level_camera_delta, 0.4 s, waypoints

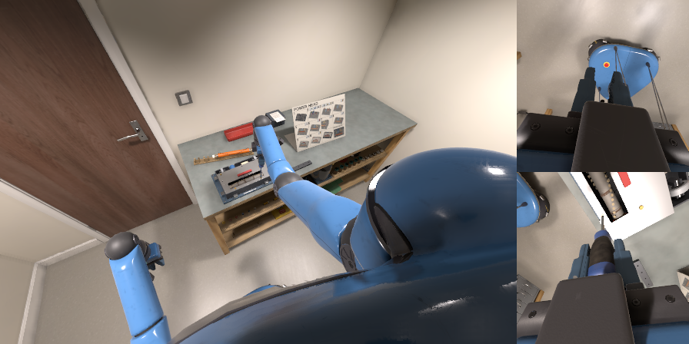R 15 714 638, 0 100 0, -11 0 99, 30. L -378 759 160, 0 100 1, 89 0 45, 22. Base. Head -27 52. Camera 1763, 0 79 62, 100 0 0

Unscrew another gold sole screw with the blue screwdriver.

R500504500500397501470 L500500501500501500500 B500500500
